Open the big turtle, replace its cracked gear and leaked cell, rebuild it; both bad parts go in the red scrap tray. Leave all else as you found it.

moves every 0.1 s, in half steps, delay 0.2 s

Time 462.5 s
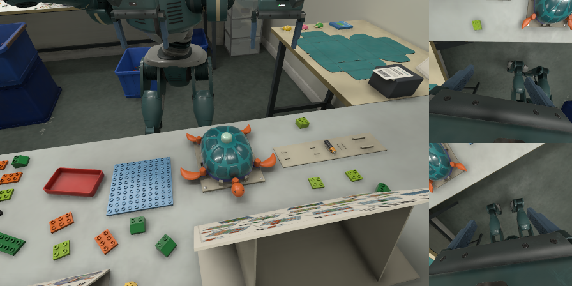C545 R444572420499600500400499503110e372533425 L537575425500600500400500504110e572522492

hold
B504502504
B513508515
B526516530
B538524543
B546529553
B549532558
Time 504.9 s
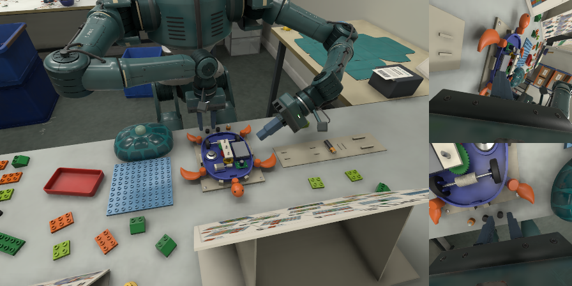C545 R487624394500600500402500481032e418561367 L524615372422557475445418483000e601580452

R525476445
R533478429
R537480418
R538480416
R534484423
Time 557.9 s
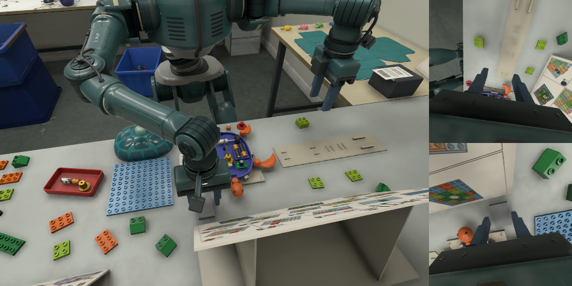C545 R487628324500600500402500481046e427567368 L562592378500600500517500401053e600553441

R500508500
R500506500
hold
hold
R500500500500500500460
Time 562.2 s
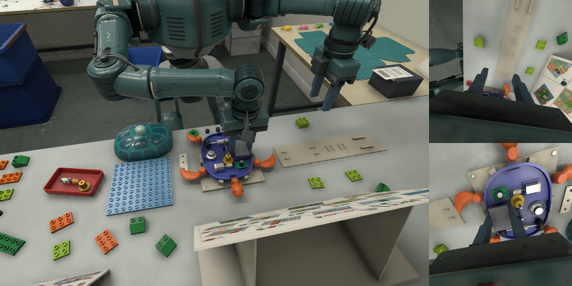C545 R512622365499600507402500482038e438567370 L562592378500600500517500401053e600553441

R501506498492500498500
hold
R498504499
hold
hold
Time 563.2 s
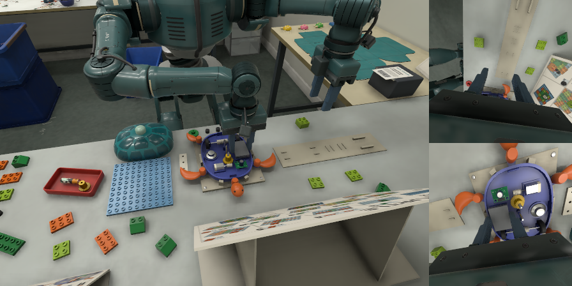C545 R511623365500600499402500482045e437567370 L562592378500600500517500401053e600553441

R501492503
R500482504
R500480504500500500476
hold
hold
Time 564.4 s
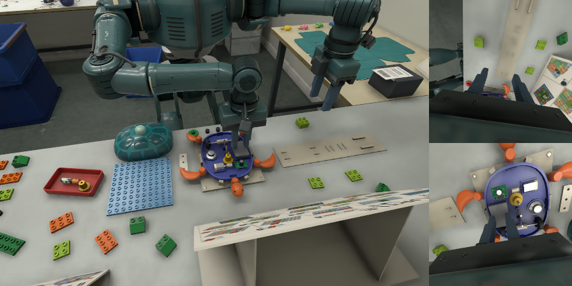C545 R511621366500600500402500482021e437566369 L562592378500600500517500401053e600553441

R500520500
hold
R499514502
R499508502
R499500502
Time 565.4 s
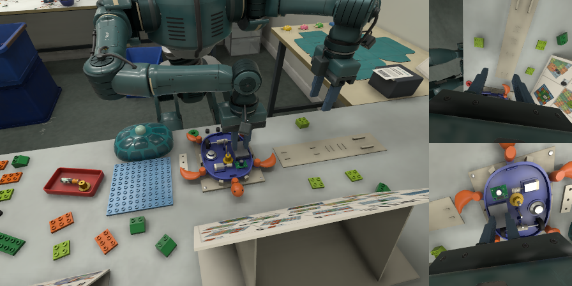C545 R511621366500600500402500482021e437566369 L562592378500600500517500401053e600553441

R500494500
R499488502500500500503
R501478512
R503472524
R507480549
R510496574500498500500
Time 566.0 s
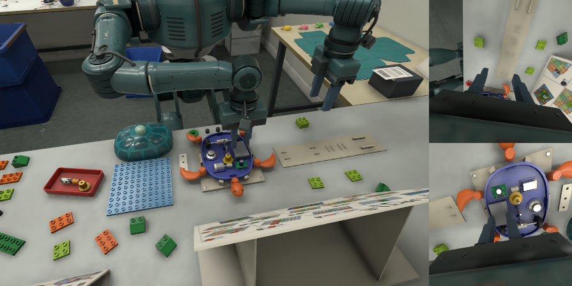C545 R511618367500600500402500482024e437564369 L562592378500600500517500401053e600553441

R511508594
R511512601
R511514597
R511516585
R508524557
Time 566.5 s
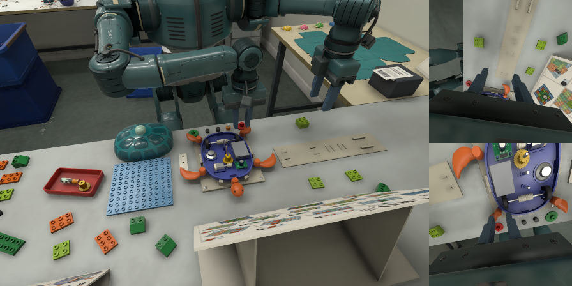C545 R514619391500600499402500481024e443566371 L562592378500600500517500401053e600553441

R505532532
R502528513
R501520503
hold
hold
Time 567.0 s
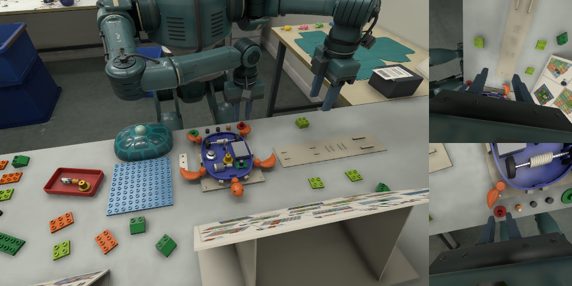C545 R516625400500600500402500481024e446569373 L562592378500600500517500401053e600553441

hold
R500508500
R502516501
R502520501
R501518503
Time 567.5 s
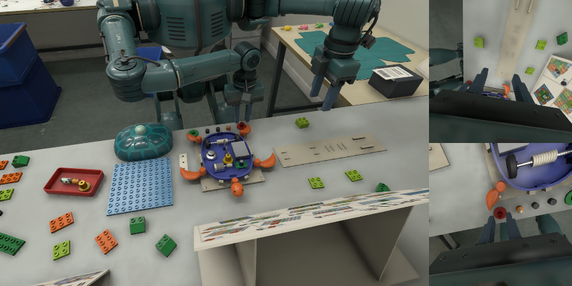C545 R516627400500600500402500481024e446570373 L562592378500600500517500401053e600553441

R499512502
hold
hold
R500500500502500501476
hold
hold
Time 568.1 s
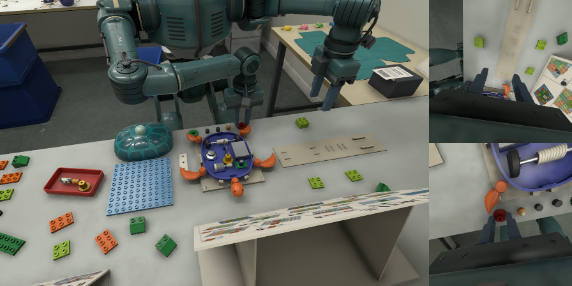C545 R516630400500600500402500481024e446572373 L562592378500600500517500401053e600553441

hold
hold
hold
R500494500
R500484500
R500460500
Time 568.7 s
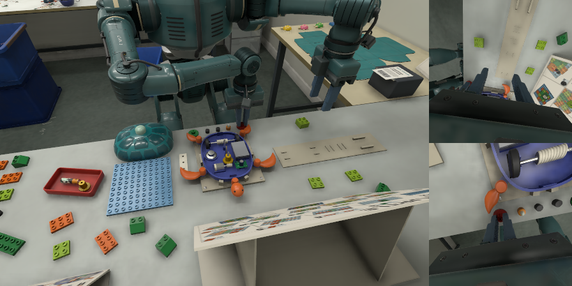C545 R516629400500600500402500481011e446572373 L562592378500600500517500401053e600553441

R498438495
R490440476
R482454454
R473464428500500500500
R465468409
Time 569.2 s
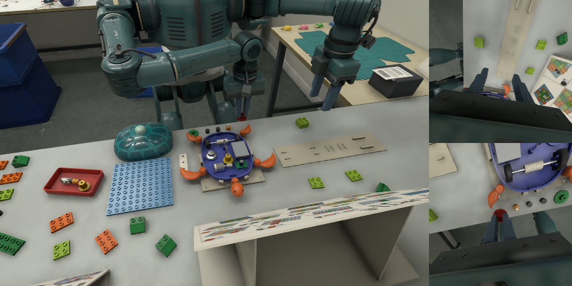C545 R513616393500600501402500481011e443565371 L562592378500600500517500401053e600553441

R460470401
R462470402
R465474409
R469482422498500499500
R480502448
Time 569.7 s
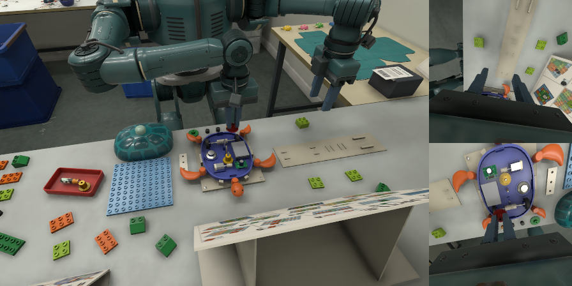C545 R504608370500600501402500481011e430560368 L562592378500600500517500401053e600553441

R490520472
R497524489
R499518497
R500514500
R500512500
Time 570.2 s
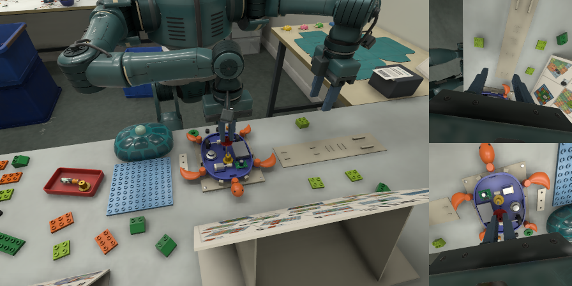C545 R501611363500600500402500481011e427561368 L562592378500600500517500401053e600553441

hold
R500502500
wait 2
R499502502
R500506504
R500510504
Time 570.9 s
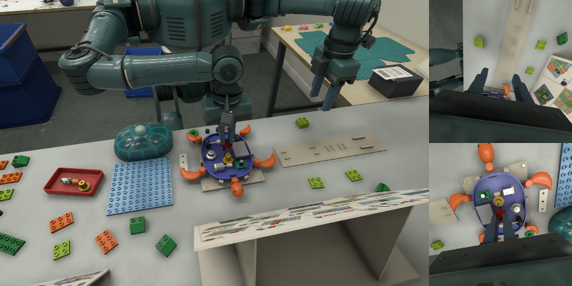C545 R501613363500600500402500481011e427562368 L562592378500600500517500401053e600553441

R499512502
R500512500
R501512498
R500512500
R500510500
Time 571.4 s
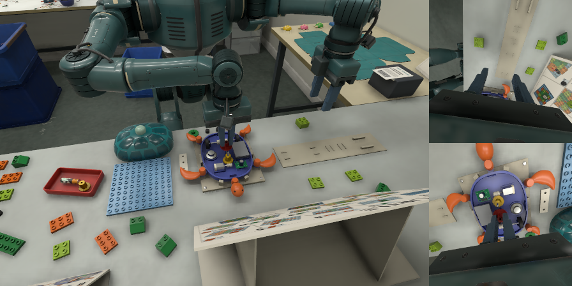C545 R501616363500600500402500481011e427563368 L562592378500600500517500401053e600553441

R500510500
R500510500
R500512500
R500512500
R500512500
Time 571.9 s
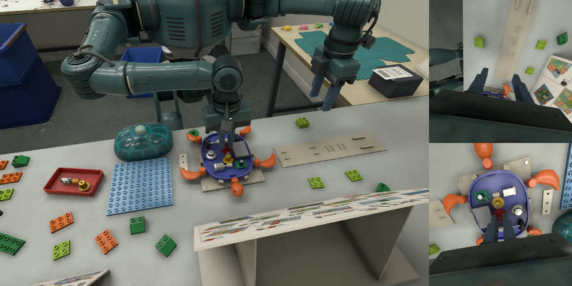C545 R501619364500600500402500481011e426565368 L562592378500600500517500401053e600553441

R500512500
R500512500
R500510500
R500508500499500502515
R500504500499500502511
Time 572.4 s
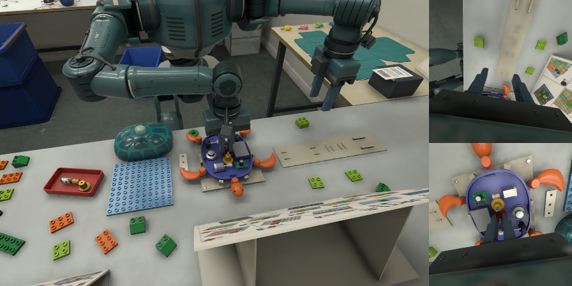C545 R501622364500600500402500481011e426566368 L562592378500600500517500401053e600553441

R500502500500500500500
hold
hold
hold
R500474500
R499452502
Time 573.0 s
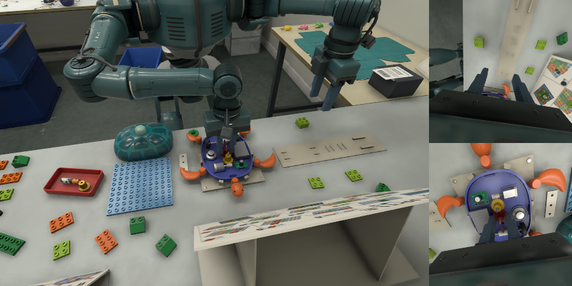C545 R501623364500600500402500481022e427566368 L562592378500600500517500401053e600553441

R494450506
R487464516
R473484529
R460504544
R448516558
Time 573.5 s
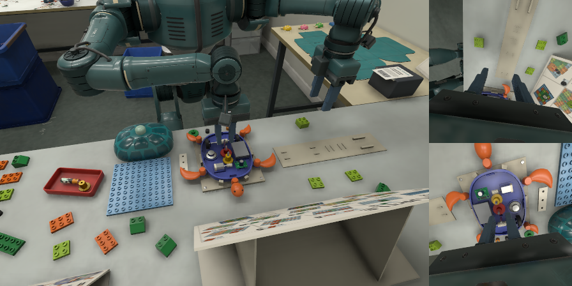C545 R499613366500600500402500481022e424562367 L562592378500600500517500401053e600553441

R442520566
R437522571
R438522569
R444522563
R454524552
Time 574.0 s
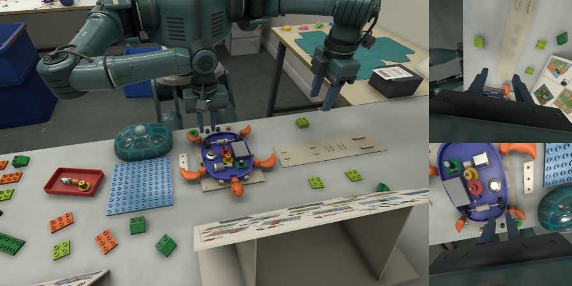C545 R483618384500600500402500481022e410565369 L562592378500600500517500401053e600553441

R469530536
R483534518
R494528508
R499518502
R501508498
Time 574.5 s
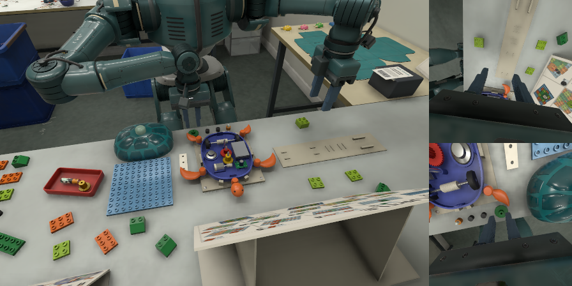C545 R476625393500600500402500481022e404570370 L562592378500600500517500401053e600553441

hold
hold
hold
R500508500
R500518500
R500522500500498500500
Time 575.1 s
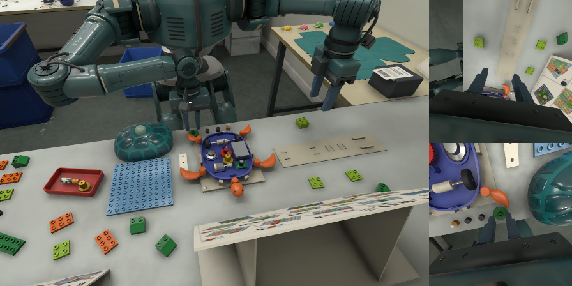C545 R476626392500600500402500481022e404571370 L562592378500600500517500401053e600553441

R500518500
R500510500
hold
hold
R500500500500500500477
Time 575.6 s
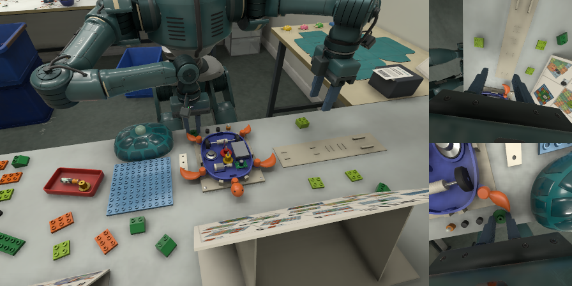C545 R476630393500600500402500480022e404573371 L562592378500600500517500401053e600553441

hold
hold
hold
hold
hold
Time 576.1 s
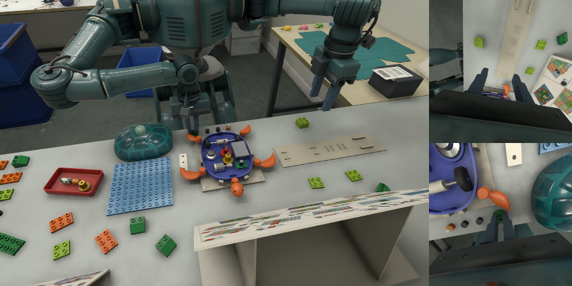C545 R476630393500600500402500480011e404573371 L562592378500600500517500401053e600553441

R500494500
R500484500
R500462500
R504444497
R514444487
R528452474
R546460457
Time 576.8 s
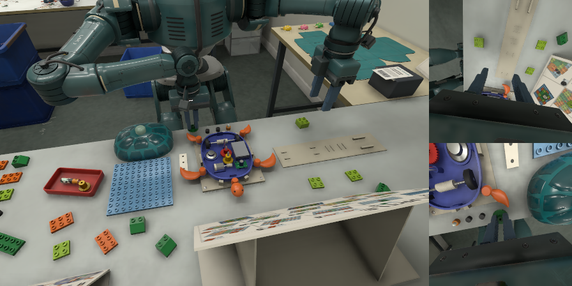C545 R476622392500600500402500480011e405567370 L562592378500600500517500401053e600553441

R562466445
R570468438
R568468437498502499500
R560474444
R550484454
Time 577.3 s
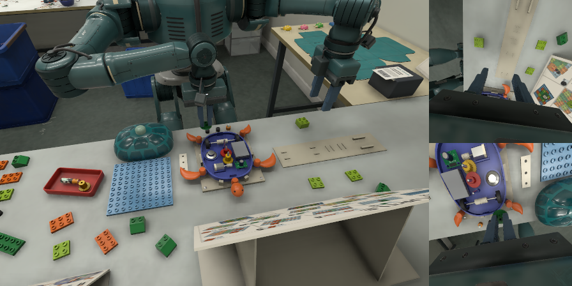C545 R491612379500600500402500481011e419562367 L562592378500600500517500401053e600553441

R533502468
R518520483
R506524494
R501518498500500500500
R500514500
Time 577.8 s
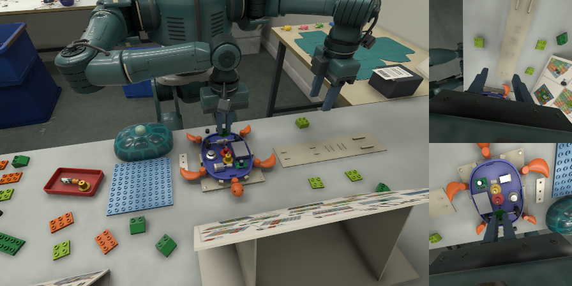C545 R500612370500600500402500481011e426562368 L562592378500600500517500401053e600553441

R500512500
hold
hold
hold
R500504500
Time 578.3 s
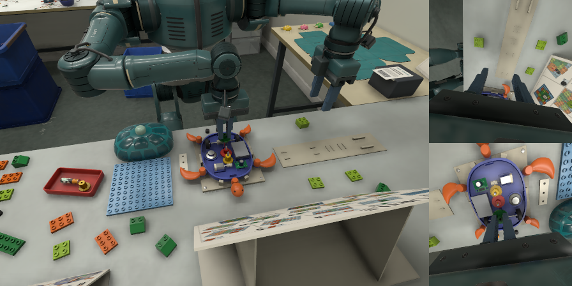C545 R500614369500600500402500481011e426563368 L562592378500600500517500401053e600553441

R500508500
R500510500
R500510500
R500510500
R500512500
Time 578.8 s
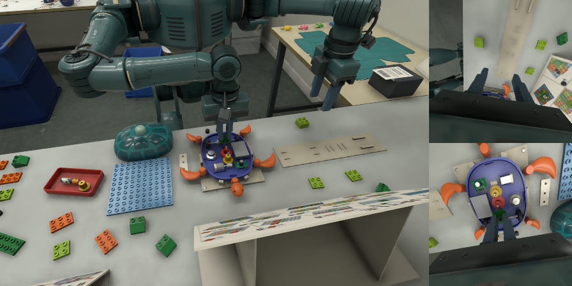C545 R500616369500600500402500481011e426564368 L562592378500600500517500401053e600553441

R500512500
R500512500
R500510500
R500512500
R500512500
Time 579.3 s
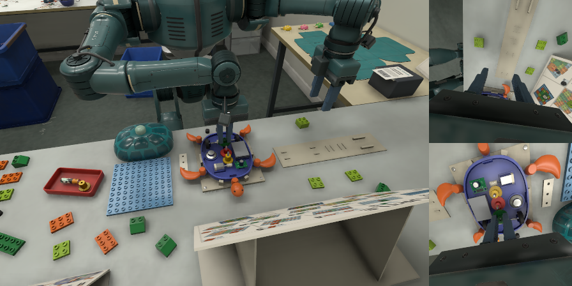C545 R500619369500600500402500481011e426565368 L562592378500600500517500401053e600553441

R500512500
R500510500
R500510500
R500508500500500500514
R501504498500500500511
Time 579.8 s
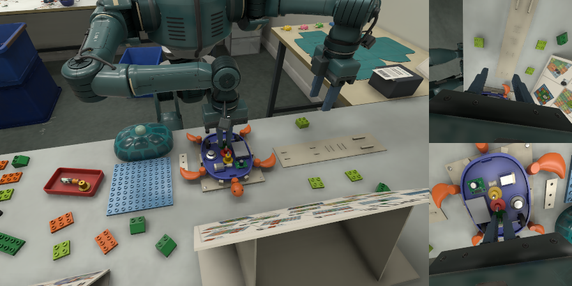C545 R500622369500600500402500481011e426567368 L562592378500600500517500401053e600553441

hold
R500500500
hold
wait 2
R500476500
R498454499500500500509
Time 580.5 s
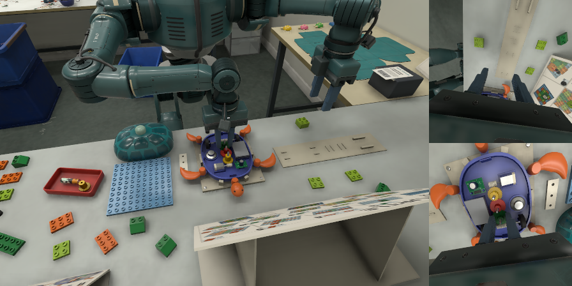C545 R500623369500600500402500481022e426567368 L562592378500600500517500401053e600553441

R490450497
R476466494
R451488485
R428510477
R412524473
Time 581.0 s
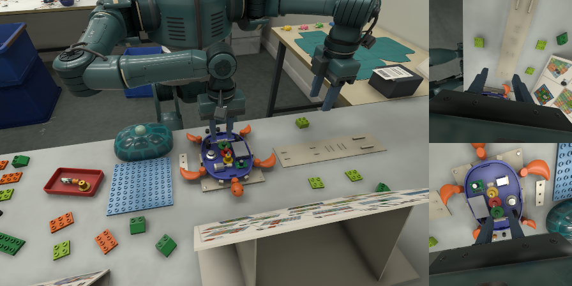C545 R495614368500600499402500481031e420563367 L562592378500600500517500401053e600553441

R406528472
R414532474
R432534479
R459540487
R482544495
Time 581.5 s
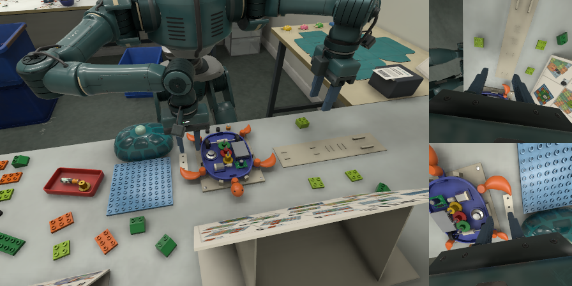C545 R473621361500600500402500481031e399566371 L562592378500600500517500401053e600553441

R494534499500500500500
R498520499
R500508500
hold
hold
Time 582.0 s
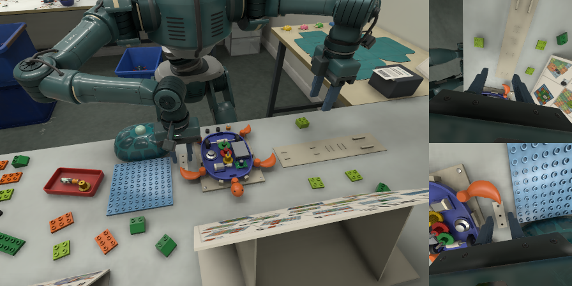C545 R470628361500600500402500481031e397569372 L562592378500600500517500401053e600553441

hold
R502510501500504500500
R501518503500508500500
R501518503500508500500
R502510501
R500506500
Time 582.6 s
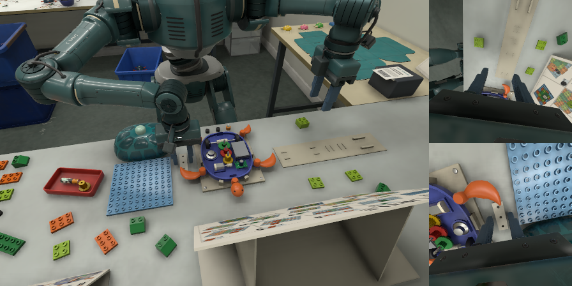C545 R471631361500600500401500485031e397570372 L562592378500600500517500401053e600553441

hold
hold
R500498500500500500468
hold
hold
hold
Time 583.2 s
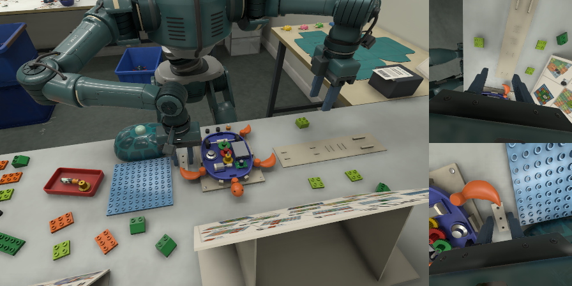C545 R471632361500600500401500485025e397571372 L562592378500600500517500401053e600553441

hold
hold
R500494500
R500484500
R500460500
R504440502
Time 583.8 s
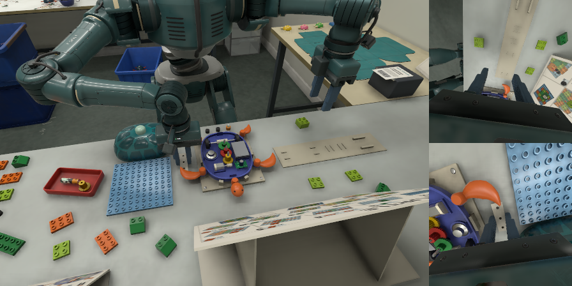C545 R471630361500600500401500485021e397570372 L562592378500600500517500401053e600553441

R512442502
R528456504502498501500
R553464503
R574468506500496500500
R588468509
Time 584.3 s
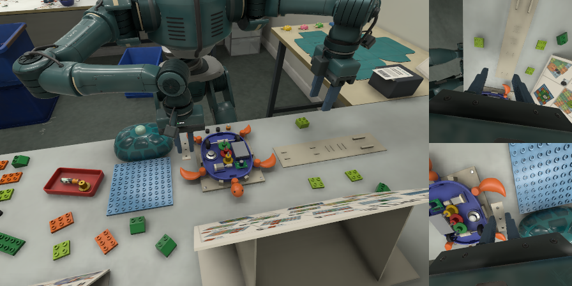C545 R477617362500600501401500485021e403565370 L562592378500600500517500401053e600553441

R590468510500496500500
R582472508
R567482506
R544502503498498499500
R522518501
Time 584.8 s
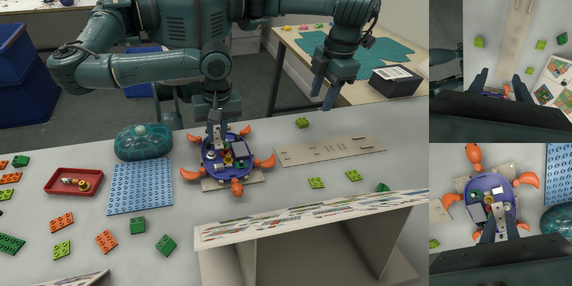C545 R498610364499600500402499482021e424561367 L562592378500600500517500401053e600553441

R508524502
R502518501
R500514500
R500512500
hold
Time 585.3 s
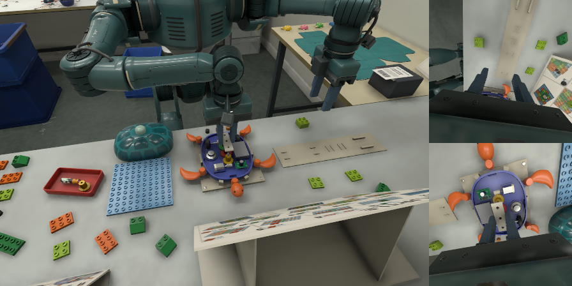C545 R501614364500600500402500481021e427563368 L562592378500600500517500401053e600553441

R500502500
hold
hold
hold
hold
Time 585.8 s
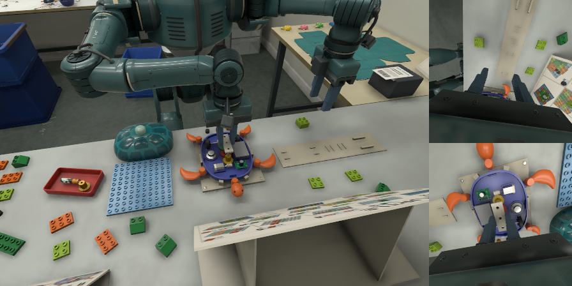C545 R501615364500600500402500481021e427564368 L562592378500600500517500401053e600553441

hold
hold
hold
hold
hold
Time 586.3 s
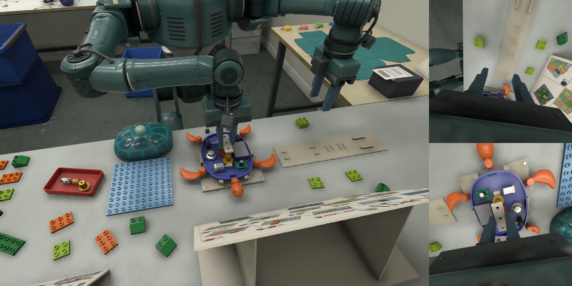C545 R501615364500600500402500481021e427563368 L562592378500600500517500401053e600553441

R499504497
R500508496
R499512497503500499500
R500512500
R500510500500500500500
R500508500
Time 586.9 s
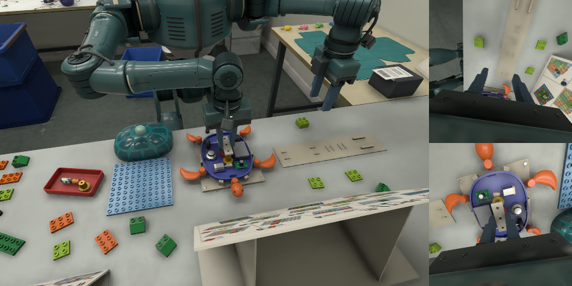C545 R501618363500600501402500481021e427565368 L562592378500600500517500401053e600553441

R500508500
R500510500
R500510500
R500508500500500500514
R500504500500500500511
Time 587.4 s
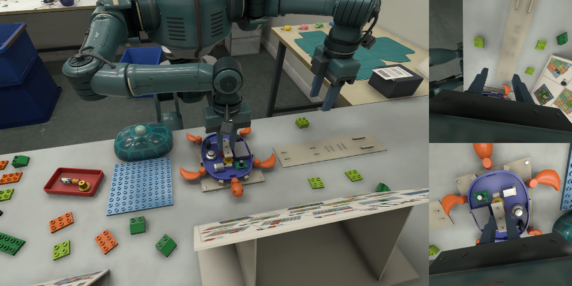C545 R501620363500600500402500481021e427566368 L562592378500600500517500401053e600553441

hold
hold
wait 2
R500484500
R499470502500500500491
R494462511
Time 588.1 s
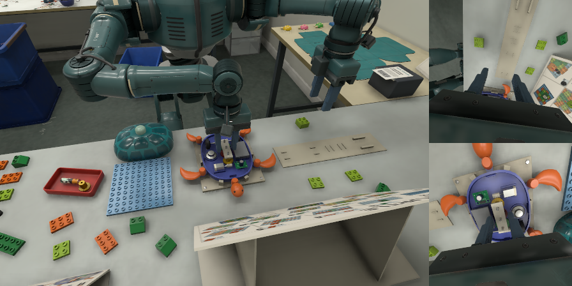C545 R501619363500600500402500481032e427565368 L562592378500600500517500401053e600553441

R487468525
R475488550
R467510573
R459524589500500500500
R456526594
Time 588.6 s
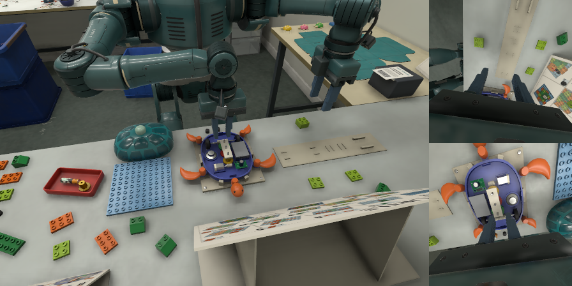C545 R496615376500600500402500481023e422564368 L562592378500600500517500401053e600553441

R460526587
R468526569
R481534544
R490542522
R496534507
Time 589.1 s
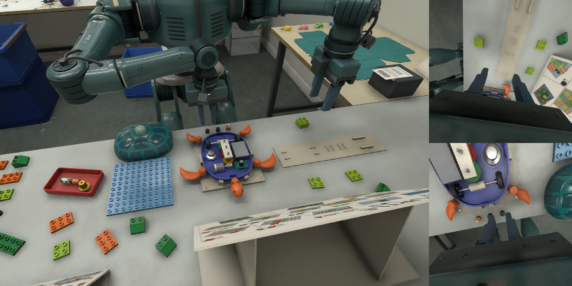C545 R487622393500600500402500481023e417569368 L562592378500600500517500401053e600553441

R499520502
R500508500
hold
hold
hold
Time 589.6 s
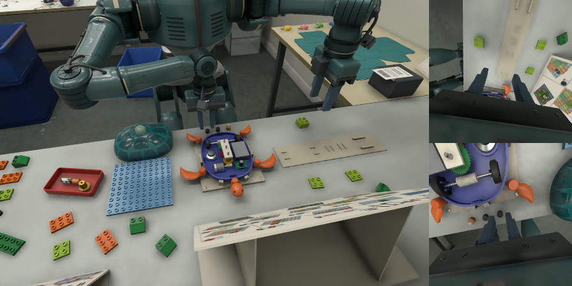C545 R487627394500600500402500481023e416572369 L562592378500600500517500401053e600553441

R500510500
R503518499497500501500
R502522501
R502520501
R500512500
hold
